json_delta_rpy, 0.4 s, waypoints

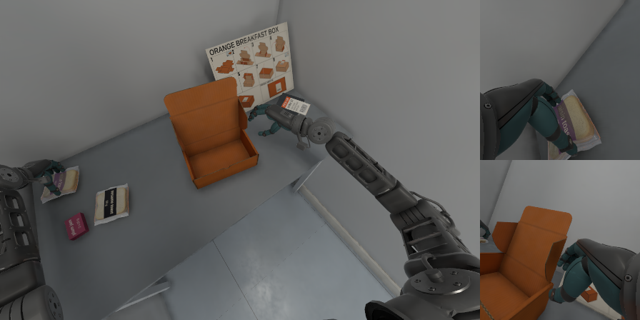R 583 -259 944, 44 51 -74, 75 25 61, 50, tips 15 14 124, 21 79 125, 4 79 126, -13 80 121. L 735 490 835, 2 18 -98, -100 5 -1, 83, tips 16 8 124, 20 -90 126, 4 -90 125, -12 -85 122. Base. Camera 220 -27 1435, 45 -20 -87, -41 -91 0

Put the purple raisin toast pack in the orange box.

{"right": {"position": {"x": 0.2, "y": 0.1, "z": 0.1}, "thumb": {"thumb_x": -0.1, "thumb_y": 0.1, "thumb_z": 0.0}, "index": {"index_x": 0.0, "index_y": 0.2, "index_z": 0.0}, "middle": {"middle_x": 0.0, "middle_y": -0.1, "middle_z": 0.0}, "ring": {"ring_x": -0.1, "ring_y": 0.6, "ring_z": 0.5}}, "left": {"position": {"x": -25.9, "y": -19.2, "z": 71.4}, "rotation": {"roll": -0.7, "pitch": 0.2, "yaw": -0.7}, "grip": 0.76, "thumb": {"thumb_x": -0.6, "thumb_y": -6.2, "thumb_z": 1.4}, "index": {"index_x": 0.2, "index_y": 4.3, "index_z": 0.1}, "middle": {"middle_x": -0.1, "middle_y": 3.1, "middle_z": 0.0}, "ring": {"ring_x": 0.0, "ring_y": -0.1, "ring_z": 0.0}}, "base": {"forward": 0.1, "left": 0.0, "turn_left": 0.0}}
